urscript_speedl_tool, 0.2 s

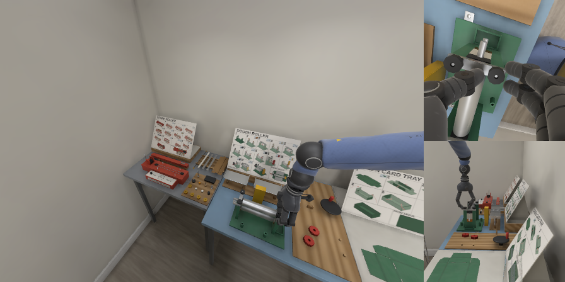R 318 653 352, -1 100 0, -18 0 -98, 28, tips 0 -26 177, 15 24 178, -15 25 178. Base. Camera 828, 0 56 83, 100 0 0

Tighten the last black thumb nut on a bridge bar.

speedl(in_tool([-0.006, 0.004, 0.002, -0.02, 0.02, -1.80]), a=5)
rq_move(208)
set_thumb([0.000, 0.000, 0.000])
set_index([0.000, 0.000, 0.000])
set_middle([0.000, 0.000, 0.000])
set_base([0.000, 0.000, 0.00])
